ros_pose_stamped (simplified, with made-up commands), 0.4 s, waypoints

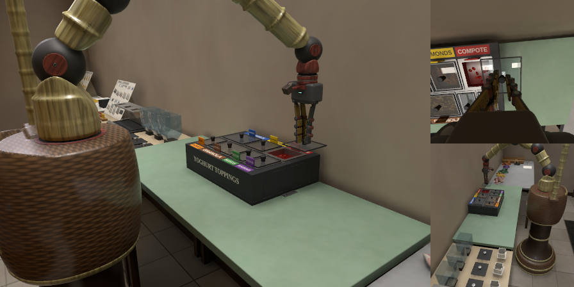R 704 -243 185, 1 -1 -100, -5 -100 0, 15. Base. Camera -120 -944 491, 53 80 -29, 83 -56 -3
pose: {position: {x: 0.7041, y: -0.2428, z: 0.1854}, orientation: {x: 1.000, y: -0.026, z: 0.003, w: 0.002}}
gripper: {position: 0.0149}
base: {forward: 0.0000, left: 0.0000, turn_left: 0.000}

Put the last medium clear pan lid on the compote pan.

pose: {position: {x: 0.6977, y: -0.1717, z: 0.1858}, orientation: {x: 1.000, y: -0.018, z: 0.002, w: 0.004}}
gripper: {position: 0.0002}
